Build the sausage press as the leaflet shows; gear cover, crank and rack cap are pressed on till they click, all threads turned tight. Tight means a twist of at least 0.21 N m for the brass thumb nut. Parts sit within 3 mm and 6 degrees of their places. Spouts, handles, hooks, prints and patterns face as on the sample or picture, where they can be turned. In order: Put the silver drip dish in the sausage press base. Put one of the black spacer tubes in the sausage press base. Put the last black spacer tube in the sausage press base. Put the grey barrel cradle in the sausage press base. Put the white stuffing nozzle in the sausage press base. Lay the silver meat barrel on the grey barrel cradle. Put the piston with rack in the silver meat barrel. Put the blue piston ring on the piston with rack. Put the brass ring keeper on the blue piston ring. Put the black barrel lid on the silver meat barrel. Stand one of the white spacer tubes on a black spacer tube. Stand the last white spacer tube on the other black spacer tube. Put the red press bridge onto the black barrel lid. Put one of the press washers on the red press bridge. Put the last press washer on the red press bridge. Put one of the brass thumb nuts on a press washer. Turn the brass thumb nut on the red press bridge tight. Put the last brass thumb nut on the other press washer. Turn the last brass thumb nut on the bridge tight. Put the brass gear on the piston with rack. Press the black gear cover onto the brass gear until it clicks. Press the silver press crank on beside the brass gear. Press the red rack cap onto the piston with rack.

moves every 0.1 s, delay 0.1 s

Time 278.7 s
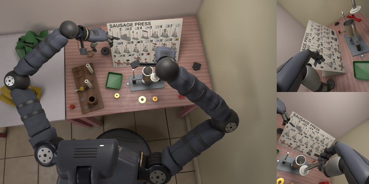C574 R516685334500600500508500600004t515537624i524556625m506555625r490541557l479540552e576677272 L451720371500600500408500460067t515494624i524412625m507412625r490459566l479461559e368692316

R480498522501487500500 L500500500
R486502517501490500500
R491502511501494500500
R496504504500497501500
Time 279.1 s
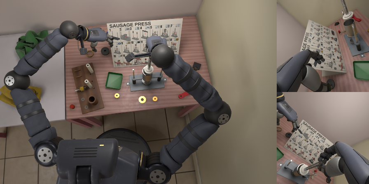C574 R509683343500600500490500599004t515537624i524556625m506555625r490542556l478541551e569677280 L451721371500600500408500460067t515494624i524412625m507412625r490459566l479461559e368692316

R498507501
R500507500
R500507500
R500506499
